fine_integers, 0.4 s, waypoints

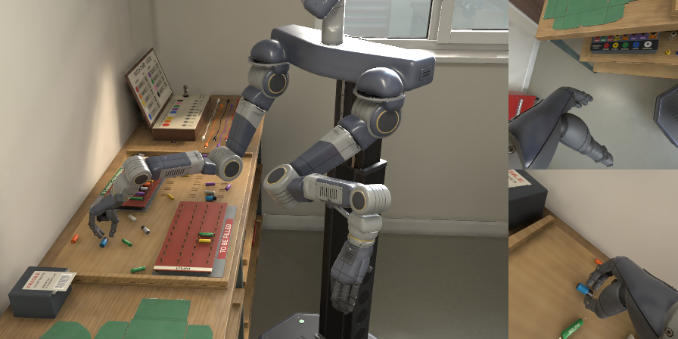R 625 -340 53, 0 0 -100, 71 -71 0, 16, tips 15 32 124, 24 63 125, 6 63 125, -10 40 66, -22 39 59. L 342 380 134, -42 0 -91, -91 0 42, 96, tips 15 12 123, 21 -106 124, 4 -106 125, -13 -107 122, -28 -104 102. Base. Camera 1194 1031 965, -58 -68 -44, -76 65 -1
62474,-33979,5258,29023,12017,-76,1615,1494,3158,12391,2390,6257,12484,625,6290,12541,-1010,4048,6588,-2159,3934,5907,34202,37989,13404,19810,-19792,-4418,9600,1505,1198,12309,2111,-10565,12424,400,-10618,12530,-1255,-10691,12154,-2815,-10436,10223,0,0,0

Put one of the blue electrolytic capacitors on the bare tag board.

63466,-34448,3707,29013,12034,-83,2433,1494,2758,12491,2390,6657,12584,624,6590,12541,-1018,4104,6562,-2133,3935,5907,34226,38002,13389,19812,-19795,-4420,9600,1501,1196,12309,2112,-10564,12424,400,-10617,12530,-1257,-10691,12154,-2816,-10435,10223,-5,10,-2
